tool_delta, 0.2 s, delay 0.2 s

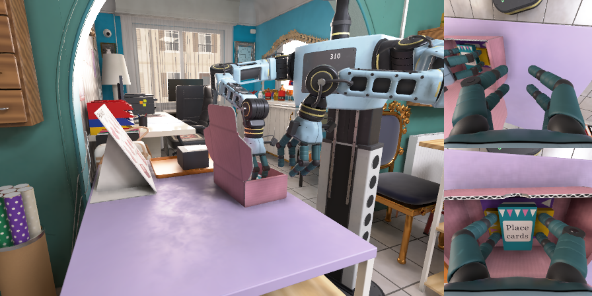R 95 286 791, -3 100 -2, 42 0 -91, 64, tips 19 -40 131, 19 40 131, -19 39 131, -19 -40 131. L 181 199 625, -18 96 20, 39 25 -88, 31, tips 19 23 131, 19 -23 131, -19 -23 132, -19 23 131. Base. Camera 1130, 0 23 97, 100 1 0

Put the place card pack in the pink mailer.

R500499473500499500504t500499500i500503500m500501500r500499500 L500500500500500500500t500500500i500500500m500500500r500500500 B500500500
